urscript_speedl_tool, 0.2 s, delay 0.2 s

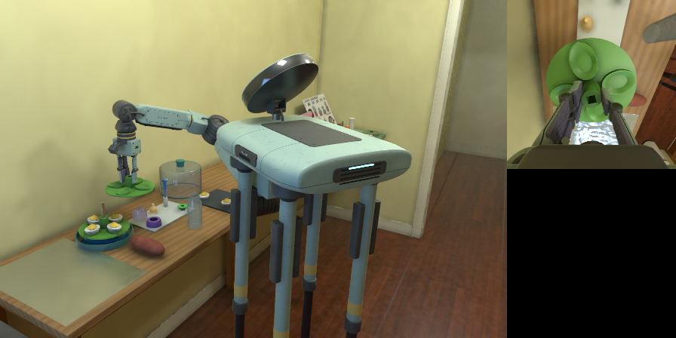R -439 544 1442, 0 100 0, 91 0 -40, 30. Base. Camera 755, 1 33 94, 100 -3 0

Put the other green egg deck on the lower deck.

speedl(in_tool([-0.173, -0.062, 0.020, -0.02, 0.01, 0.62]), a=5)
rq_move(210)
set_base([0.000, 0.000, 0.00])
